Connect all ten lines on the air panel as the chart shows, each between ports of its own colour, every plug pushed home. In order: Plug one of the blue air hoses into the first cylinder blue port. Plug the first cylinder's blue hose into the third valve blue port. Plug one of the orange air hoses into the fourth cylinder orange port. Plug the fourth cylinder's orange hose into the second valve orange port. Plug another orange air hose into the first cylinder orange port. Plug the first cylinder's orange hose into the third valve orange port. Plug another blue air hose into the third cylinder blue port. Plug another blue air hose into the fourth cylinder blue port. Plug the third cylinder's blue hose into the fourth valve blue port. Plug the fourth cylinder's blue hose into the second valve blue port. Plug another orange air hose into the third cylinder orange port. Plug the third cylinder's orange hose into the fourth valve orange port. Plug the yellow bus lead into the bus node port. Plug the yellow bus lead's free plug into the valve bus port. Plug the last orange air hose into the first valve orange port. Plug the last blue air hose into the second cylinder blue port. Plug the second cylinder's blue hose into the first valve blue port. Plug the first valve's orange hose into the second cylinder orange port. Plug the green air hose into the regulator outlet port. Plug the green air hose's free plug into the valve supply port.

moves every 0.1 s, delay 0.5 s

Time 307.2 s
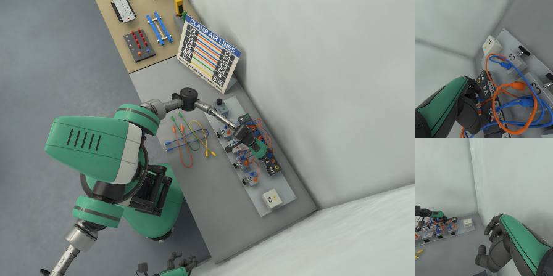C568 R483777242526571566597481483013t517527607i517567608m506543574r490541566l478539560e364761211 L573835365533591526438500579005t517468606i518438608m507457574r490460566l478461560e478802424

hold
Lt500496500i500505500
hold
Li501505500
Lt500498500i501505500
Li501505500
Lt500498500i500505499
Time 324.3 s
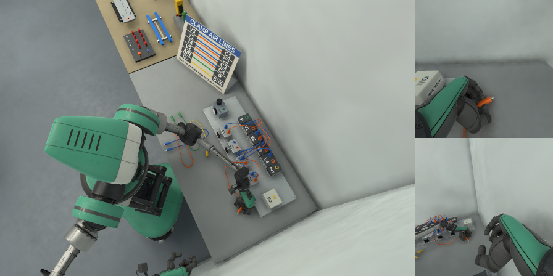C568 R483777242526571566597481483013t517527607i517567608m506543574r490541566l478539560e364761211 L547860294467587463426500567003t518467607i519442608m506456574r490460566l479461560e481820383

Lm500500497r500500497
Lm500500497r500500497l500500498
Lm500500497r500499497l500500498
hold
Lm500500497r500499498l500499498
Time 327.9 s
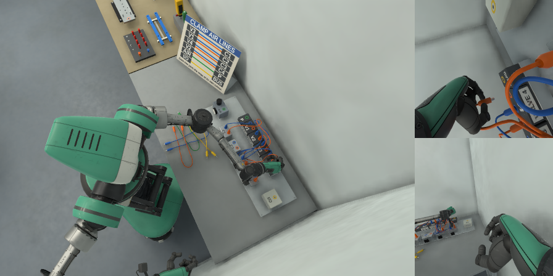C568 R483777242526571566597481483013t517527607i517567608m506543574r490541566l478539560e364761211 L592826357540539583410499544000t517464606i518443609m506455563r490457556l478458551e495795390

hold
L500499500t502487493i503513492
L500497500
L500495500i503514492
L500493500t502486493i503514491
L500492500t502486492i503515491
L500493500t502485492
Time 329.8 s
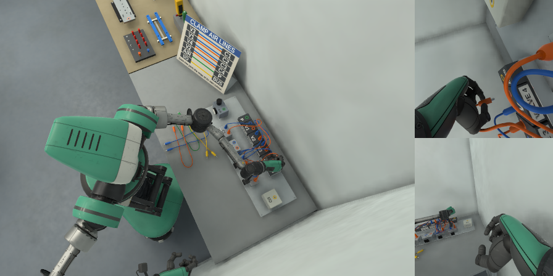C568 R483777242526571566597481483013t517527607i517567608m506543574r490541566l478539560e364761211 L593826358541540582410500544001t517465606i518444609m506455563r490457556l478458551e495795391

L499505500498500500500
L499505500498500500500
L499505500498500500500
L498505500498500500500
L499505500
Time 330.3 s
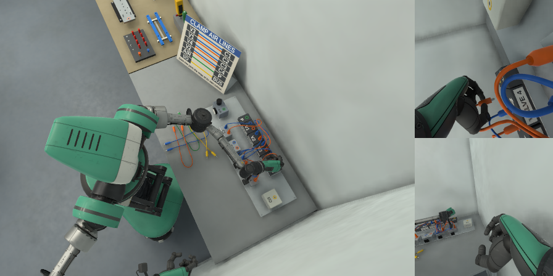C568 R483777242526571566597481483013t517527607i517567608m506543574r490541566l478539560e364761211 L592828358541542581410502544001t517465606i518444609m506455563r490457556l478458551e495796392

L500505500
L500505500
L500505500
L500505500
L500505500e501498500
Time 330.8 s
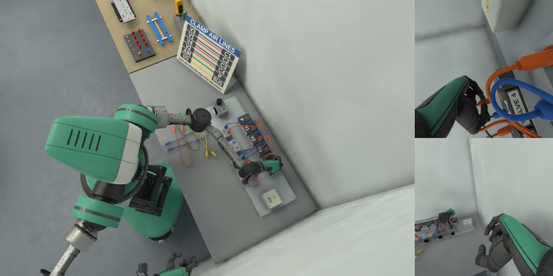C568 R483777242526571566597481483013t517527607i517567608m506543574r490541566l478539560e364761211 L592831358541545579410504544001t517465606i518444609m506455563r490457556l478458551e494798393

L499505500
L500504500
L500505500
L499506500
L499506500t503482490i504518488
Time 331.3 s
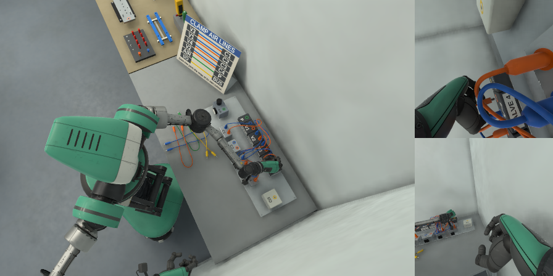C568 R483777242526571566597481483013t517527607i517567608m506543574r490541566l478539560e364761211 L592834358541545579410503544001t517465606i518444609m506455563r490457556l478458551e494799392

L500507500t504480488i505520486
L500508501t504478486i505521484
L499510501t505478486i505522484
L499511501
L500512501
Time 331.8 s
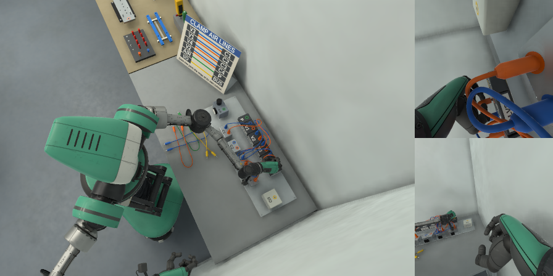C568 R483777242526571566597481483013t517527607i517567608m506543574r490541566l478539560e364761211 L592836358541545579410504544001t516465606i518444609m506455563r490457556l478458551e494799392

L500511501500500501500
L499512501
L499514501
L501501500500500501500
hold
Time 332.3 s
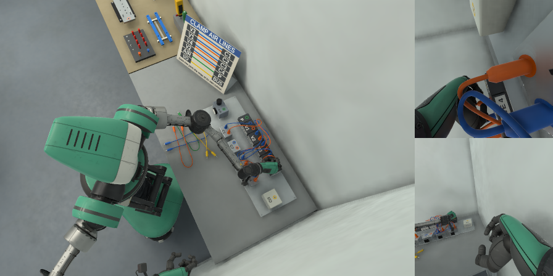C568 R483777242526571566597481483013t517527607i517567608m506543574r490541566l478539560e364761211 L592838358541545579410504544000t515464606i518443609m506455563r490457556l478458551e494799391

hold
hold
hold
L500502500
L499502500t505479487i505520485m500501501r500500501l500501501
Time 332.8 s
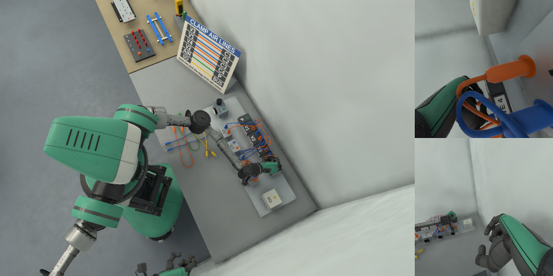C568 R483777242526571566597481483013t517527607i517567608m506543574r490541566l478539560e364761211 L592838358541546579410504544000t515465606i518444609m506455563r490457556l478458551e493800391

L499502500500500501500t504489495i502510492m500501504r500502503l500500502
Lt503502499i500496497m500501508r500501505l501503505
Lt502508502i499490499r500502505l501502507
Lt502510502i499489499m500500503
Li499492501m500500502r500500502l500500504
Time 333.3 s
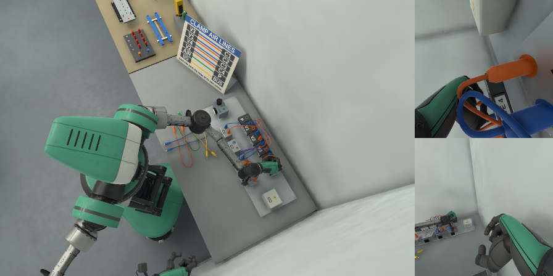C568 R483777242526571566597481483013t517527607i517567608m506543574r490541566l478539560e364761211 L592838358541545579410504544000t515465606i518444609m506455563r490457556l478458551e494799391

Lt500502499i499498500m500501504r500500502
Lr500500502
L499498501t500499499i500501500m500500502r500500502
L499497500i500501500r500500502
L499493498
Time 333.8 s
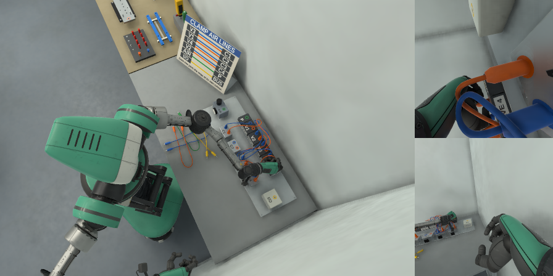C568 R483777242526571566597481483013t517527607i517567608m506543574r490541566l478539560e364761211 L592838358541546579410504544013t517473608i517433607m506456570r490459562l479460558e494800391

L498488495r500501501
L495482491
L492477486
L490474483499499501500
L488474483495497502500
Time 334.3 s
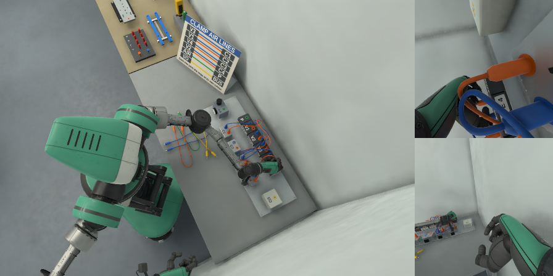C568 R483777242526571566597481483013t517527607i517567608m506543574r490541566l478539560e364761211 L592838358541546579410503544013t517473606i517433608m506457574r490459565l478460560e493799391

L487475489491494504500
L488476497486491506500
L490477505482488508500
L491478511478487508500e503489507
L490478514477486508500
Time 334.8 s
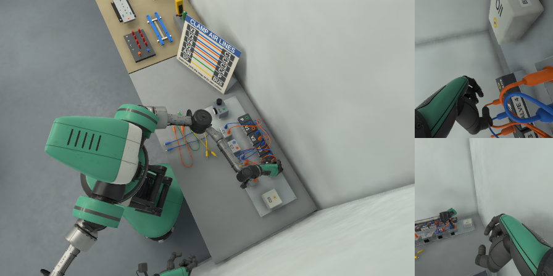C568 R483777242526571566597481483013t517527607i517567608m506543574r490541566l478539560e364761211 L588827351540547579410503543013t517473606i517433608m506457574r490460566l479460560e495797390

L490479516476486507500
L489483516477486505500
L490486515480488504500
L492489511484491503500
L495493508489493502500
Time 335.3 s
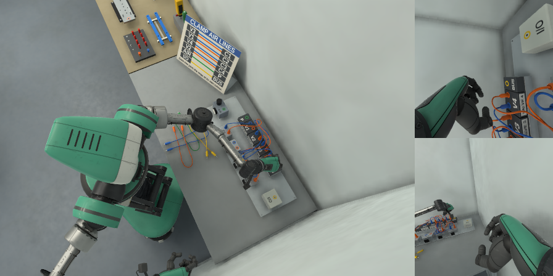C568 R483777242526571566597481483013t517527607i517567608m506543574r490541566l478539560e364761211 L582816352520573565403504525013t517473606i517433608m506457574r490460566l479460560e496793391

L497496504494496501500
hold
L500499500
hold
hold
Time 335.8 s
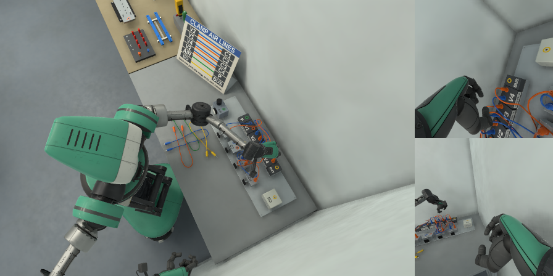C568 R483777242526571566597481483013t517527607i517567608m506543574r490541566l478539560e364761211 L576810357503593537400502504013t517473606i517433608m506457574r490460566l479460560e495792398

B499499501
B494495503
B486490507
B478484511
B472479515
B466474518
B461471520
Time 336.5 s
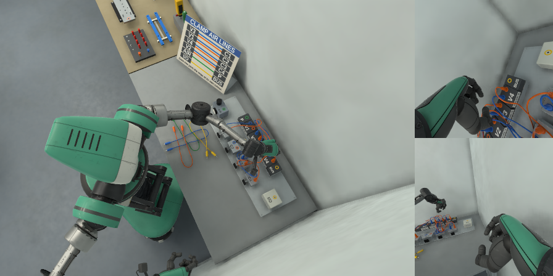C568 R483777242526571566597481483013t517527607i517567608m506543574r490541566l478539560e364761211 L575809358501594534400501501013t517473606i517433608m506457574r490460566l479460560e494792399

B458469522
B457468523
B457467523
B458468522
B461470521
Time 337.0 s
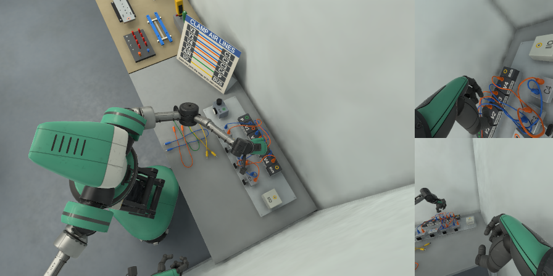C568 R473777241523571567597481487013t517527607i517567608m506543574r490541566l478539560e356761204 L560809360500594534400501497013t517473606i517433608m506457574r490460566l479460560e478792398

B465473518
B470478515
B477483512
B485489508
B492495504
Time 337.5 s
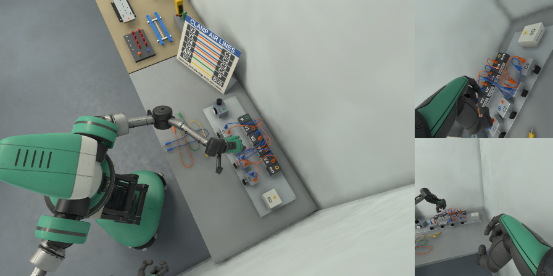C568 R455777236518571568598481495013t517527607i517567608m506543574r490541566l478539560e341761190 L532809362497594534401501489013t517473606i517433608m506457574r490460566l479460560e447792393

hold
hold
hold
hold
hold
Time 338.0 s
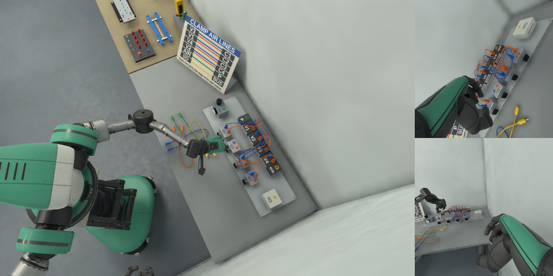C568 R443777232514571569598480500013t517527607i517567608m506543574r490541566l478539560e332761180 L513808362496594534401502484013t517473606i517433608m506457574r490460566l479460560e427792388

hold
hold
L499503502498499500500
L497508503495497499500
L493516505490494498500
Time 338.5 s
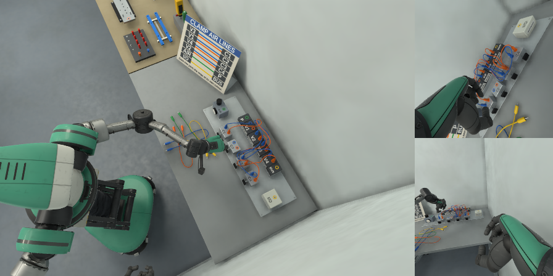C568 R443777232514571569598481500013t517527607i517567608m506543574r490541566l478539560e331761180 L513809362495594534401501483013t517473606i517433608m506457574r490460566l479460560e426792388

L490523507486492497500
L488531511481489495500
L486536513478487494500
L484539513477487493500
L484539512477487491500
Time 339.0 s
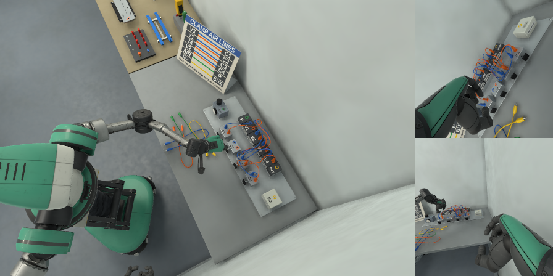C568 R443777232514571569598481500013t517527607i517567608m506543574r490541566l478539560e331761180 L513810362495595531402501481013t517473606i517433608m506457574r490460566l479460560e426793389

L484539512478487491500e458522525
L485538511480488491500e459517522
L487537509484490492500
L490536506488492494500
L494530503493495497500
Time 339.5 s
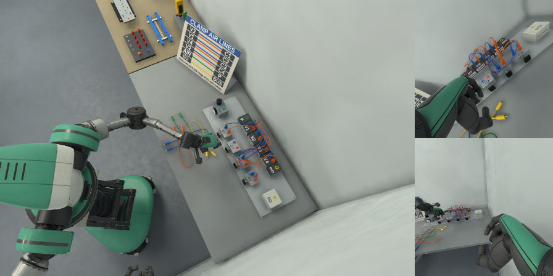C568 R443777232514571569598481500013t517527607i517567608m506543574r490541566l478539560e331761180 L507827366502600497407501462013t517473606i517433608m506457574r490460566l479460560e413806400

L498524501497498498500
L500516500
L500511500
hold
hold
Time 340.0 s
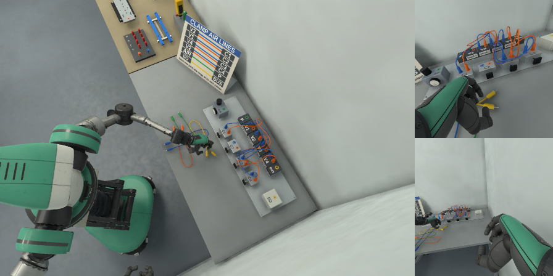C568 R443777232514571569598481500013t517527607i517567608m506543574r490541566l478539560e331761180 L500847370521592468417500445013t517473606i517433608m506457574r490460566l479460560e393816409

hold
hold
L500500500
L501500500
L503501500
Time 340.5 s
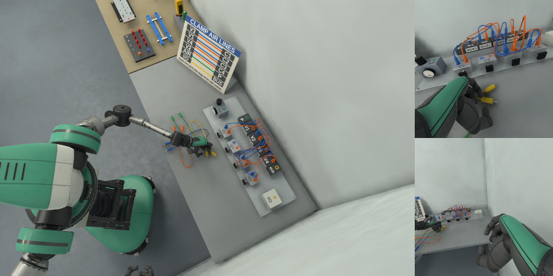C568 R443777232514571569598481500013t517527607i517567608m506543574r490541566l478539560e331761180 L500855370523591466418500443013t517473606i517433608m506457574r490460566l479460560e390818409

L505501501
L505501501501499500500
L504501501
L504501500
L504501500
L504501500
L503503501
L501505500
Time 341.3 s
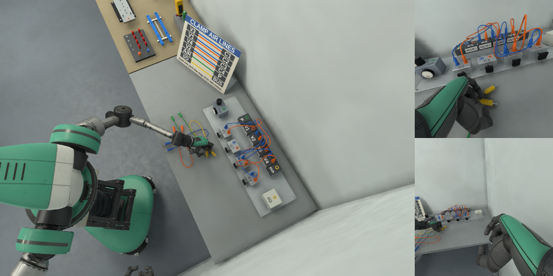C568 R443777232514571569598481500013t517527607i517567608m506543574r490541566l478539560e331761180 L502855371523591467418500443013t517473606i517433608m506457574r490460566l479460560e392819407

L500506500
L500505500
L500505501
L500506500
L499506500
